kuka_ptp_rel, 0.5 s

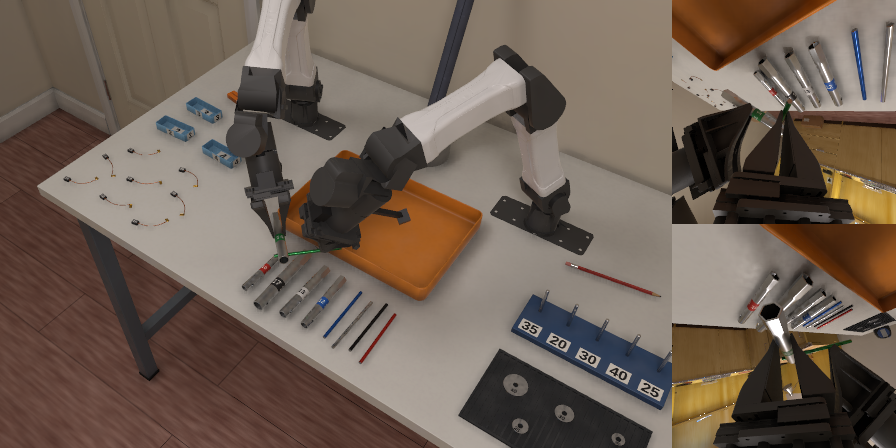R joints 26 15 101 26 72 -13, 443 -68 87, 39 52 -76, -72 68 10, 17. L joints 28 23 86 41 69 -7, 436 36 105, 25 -55 -80, 69 68 -25, 5. Camera 1043 481 958, -56 -39 -73, -58 82 0

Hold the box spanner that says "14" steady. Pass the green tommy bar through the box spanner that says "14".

R: PTP_REL {A1 0.00, A2 0.00, A3 -0.01, A4 -0.01, A5 0.17, A6 0.00}
R: GRIP(7.4)
L: PTP_REL {A1 1.17, A2 7.50, A3 -10.84, A4 2.96, A5 0.33, A6 0.68}
L: GRIP(0.0)
